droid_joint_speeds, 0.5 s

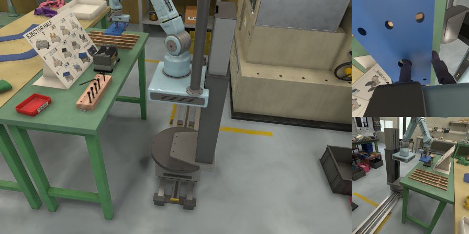R joints 28 28 -5 106 -11 53 41, 474 -250 973, 0 0 -100, -100 -2 0, 37. Torso joints 515. Base. Camera -92 1323 1597, 8 -77 -63, -99 -14 4

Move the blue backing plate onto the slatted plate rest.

[0.31, 0.33, 0.00, -0.34, 0.03, 0.01, -0.33, 1.00, 0.000, 0.000, 0.000, 0.000]
